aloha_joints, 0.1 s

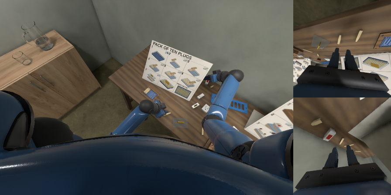R joints 27 25 78 28 -80 -51, 647 -393 88, 53 25 -81, -42 91 0, 29. L joints -41 -10 119 13 -76 -21, 359 -87 75, 27 -51 -81, 89 46 0, 22. Torso joints 685. Base. Camera 92 6 789, 44 5 -90, 11 -99 0
[-0.711, -0.168, 2.083, 0.220, -1.332, -0.366, 0.23, 0.478, 0.436, 1.358, 0.491, -1.399, -0.894, 0.31, 0.685, 0.000, 0.000, 0.000]

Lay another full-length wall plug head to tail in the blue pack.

[-0.745, -0.160, 2.061, 0.211, -1.323, -0.351, 0.23, 0.446, 0.444, 1.306, 0.480, -1.341, -0.886, 0.31, 0.685, 0.000, 0.000, 0.000]
